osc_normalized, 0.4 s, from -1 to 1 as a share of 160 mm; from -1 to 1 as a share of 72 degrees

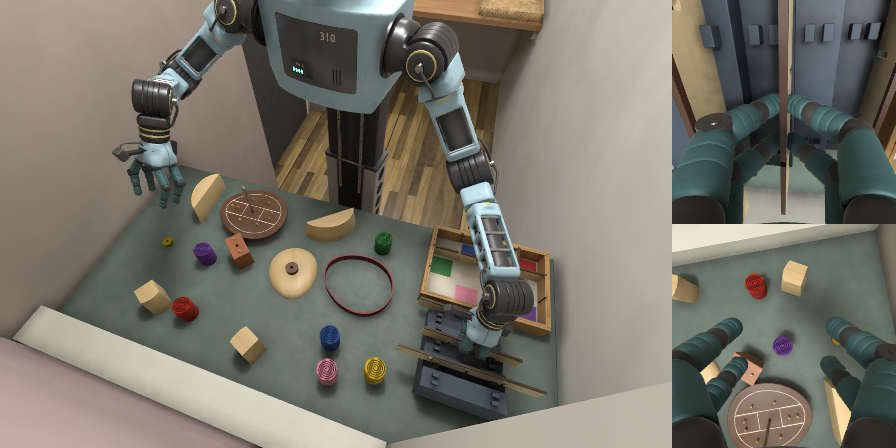R 491 -241 1174, 50 -1 -87, -1 -100 0, 63, tips 19 -40 131, 19 40 131, -19 40 131, -19 -40 131. L 403 547 952, 13 1 -99, -98 -12 -13, 0, tips 19 7 130, 19 -7 131, -19 -7 131, -19 8 131. Base. Camera 731 388 1769, -49 -29 -82, -47 88 -3

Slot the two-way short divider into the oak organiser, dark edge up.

[0.000, 0.000, 0.000, 0.000, 0.000, 0.000, -0.14, 0.000, 0.000, 0.000, 0.000, 0.000, 0.000, 0.000, 0.000, 0.000, 0.000, 0.000, 0.000, -0.021, 0.001, 0.284, -0.001, 0.001, -0.019, 1.00, 0.000, 0.000, 0.000, 0.000, 0.000, 0.000, 0.000, 0.000, 0.000, 0.000, 0.000, 0.000, 0.000, 0.000, 0.000]
